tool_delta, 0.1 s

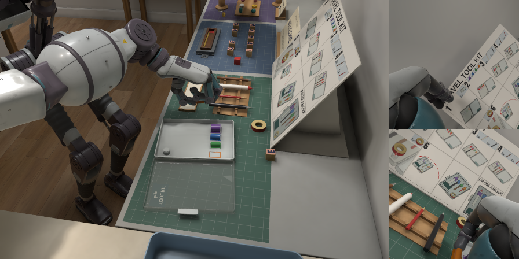R -1 598 777, 19 98 -3, 96 -19 -19, 9, tips 24 36 133, 26 78 135, 9 54 86. L 215 275 1074, 0 100 0, -78 0 62, 119, tips 21 14 152, 30 -130 154, 6 -130 154. Camera 643, -2 66 75, 100 3 0

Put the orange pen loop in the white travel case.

R454520503500501499498t500501500i500499499m500500500 L500500500500500500500
